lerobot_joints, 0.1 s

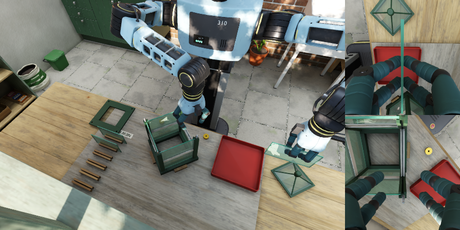R joints 110 9 -106 83 -69 81 117, 465 23 245, 1 -1 -100, -68 73 -1, 51, tips 18 -34 131, 19 34 131, -19 34 131, -19 -34 131. L joints 124 64 -123 94 -76 88 24, 485 366 260, 0 0 -100, 100 -4 0, 0, tips 19 6 130, 19 -7 130, -19 -6 131, -19 6 131. Torso joints 772. Camera 846 125 810, -54 -25 -80, -35 93 -5
{"right_j1.pos": 110.1, "right_j2.pos": 8.7, "right_j3.pos": -106.0, "right_j4.pos": 83.1, "right_j5.pos": -69.0, "right_j6.pos": 80.5, "right_j7.pos": 116.8, "right_grip.pos": 46, "right_thumb_x.pos": 18.0, "right_thumb_y.pos": -33.9, "right_thumb_z.pos": 130.6, "right_index_x.pos": 18.6, "right_index_y.pos": 33.5, "right_index_z.pos": 130.5, "right_middle_x.pos": -18.6, "right_middle_y.pos": 33.9, "right_middle_z.pos": 130.8, "right_ring_x.pos": -18.6, "right_ring_y.pos": -34.3, "right_ring_z.pos": 131.0, "left_j1.pos": 124.2, "left_j2.pos": 64.1, "left_j3.pos": -122.6, "left_j4.pos": 94.3, "left_j5.pos": -75.9, "left_j6.pos": 87.5, "left_j7.pos": 23.7, "left_grip.pos": 0, "left_thumb_x.pos": 19.0, "left_thumb_y.pos": 5.8, "left_thumb_z.pos": 129.6, "left_index_x.pos": 18.6, "left_index_y.pos": -6.5, "left_index_z.pos": 130.3, "left_middle_x.pos": -18.6, "left_middle_y.pos": -6.4, "left_middle_z.pos": 130.7, "left_ring_x.pos": -18.6, "left_ring_y.pos": 6.0, "left_ring_z.pos": 131.1, "t1.pos": 771.9}

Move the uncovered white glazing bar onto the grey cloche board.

{"right_j1.pos": 109.4, "right_j2.pos": 8.6, "right_j3.pos": -106.5, "right_j4.pos": 83.2, "right_j5.pos": -69.6, "right_j6.pos": 79.7, "right_j7.pos": 116.9, "right_grip.pos": 30, "right_thumb_x.pos": 19.0, "right_thumb_y.pos": -21.9, "right_thumb_z.pos": 130.6, "right_index_x.pos": 18.6, "right_index_y.pos": 21.5, "right_index_z.pos": 130.5, "right_middle_x.pos": -18.6, "right_middle_y.pos": 21.8, "right_middle_z.pos": 130.8, "right_ring_x.pos": -18.6, "right_ring_y.pos": -22.3, "right_ring_z.pos": 131.0, "left_j1.pos": 124.3, "left_j2.pos": 64.0, "left_j3.pos": -122.6, "left_j4.pos": 94.4, "left_j5.pos": -76.0, "left_j6.pos": 87.6, "left_j7.pos": 23.8, "left_grip.pos": 0, "left_thumb_x.pos": 18.0, "left_thumb_y.pos": -15.2, "left_thumb_z.pos": 116.6, "left_index_x.pos": 18.6, "left_index_y.pos": 26.9, "left_index_z.pos": 105.4, "left_middle_x.pos": -18.6, "left_middle_y.pos": 29.2, "left_middle_z.pos": 104.2, "left_ring_x.pos": -18.6, "left_ring_y.pos": -29.8, "left_ring_z.pos": 103.7, "t1.pos": 771.9}
